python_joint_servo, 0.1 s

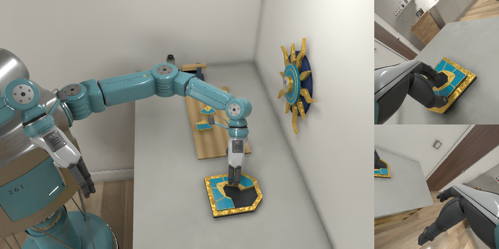R joints 147 3 -83 94 -82 96 -87, 404 66 319, 0 0 -100, 100 0 0, 96, tips 15 -12 123, 21 106 124, 4 106 125. L joints 100 72 -89 65 121 -68 -58, 551 496 57, -1 -1 -100, -71 70 0, 46, tips 15 -16 124, 24 -77 125, 7 -77 125. Torso joints 213. Camera 947 -83 966, -52 49 -70, 71 71 -2
right.servo_j([2.567, 0.047, -1.453, 1.647, -1.424, 1.683, -1.526])
right.gripper.move(0.096)
right.move_thumb(0.015, -0.012, 0.123)
right.move_index(0.021, 0.106, 0.124)
right.move_middle(0.004, 0.106, 0.125)
left.servo_j([1.749, 1.258, -1.549, 1.136, 2.109, -1.181, -1.013])
left.gripper.move(0.046)
left.move_thumb(0.015, -0.016, 0.124)
left.move_index(0.024, -0.077, 0.125)
left.move_middle(0.007, -0.077, 0.125)
torso.move(0.213)

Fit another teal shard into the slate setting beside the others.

right.servo_j([2.568, 0.046, -1.452, 1.647, -1.424, 1.683, -1.525])
left.servo_j([1.765, 1.323, -1.537, 1.201, 2.093, -1.195, -0.982])
left.gripper.move(0.058)
left.move_thumb(0.015, -0.010, 0.124)
left.move_index(0.024, -0.083, 0.125)
left.move_middle(0.007, -0.083, 0.125)
